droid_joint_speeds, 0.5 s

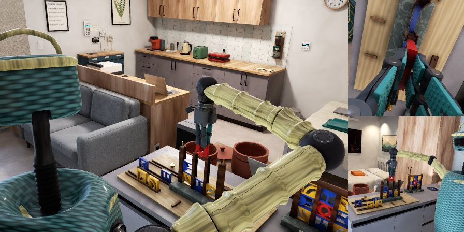R joints 124 54 73 104 112 96 -8, 695 -293 287, -1 0 -100, 83 -56 -1, 11. Torso joints 689. Base. Camera -429 -320 821, 93 12 -36, 15 -99 4

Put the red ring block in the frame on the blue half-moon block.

[-0.02, 0.01, -0.02, 0.02, -0.02, -0.03, 0.00, 1.00, 0.000, 0.000, 0.000, 0.000]
